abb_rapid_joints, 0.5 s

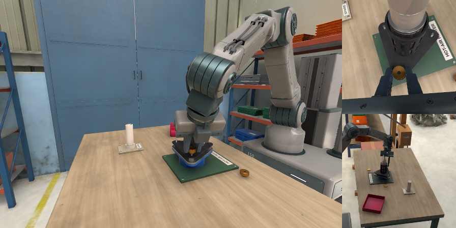R joints -15 35 4 85 -28 80 -46, 574 61 89, -15 -50 -86, -96 28 0, 23. Torso joints 404. Camera 797 420 270, -39 -90 -20, -91 40 0
MoveAbsJ [-15.0,35.4,3.6,84.6,-27.7,80.4,-45.7], vmax, fine, tool0;
g_MoveTo 23.2;
Set_torso [403.9];

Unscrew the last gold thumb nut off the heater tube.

MoveAbsJ [-15.4,35.5,3.9,82.0,-27.5,82.8,-46.4], vmax, fine, tool0;
g_MoveTo 17.3;
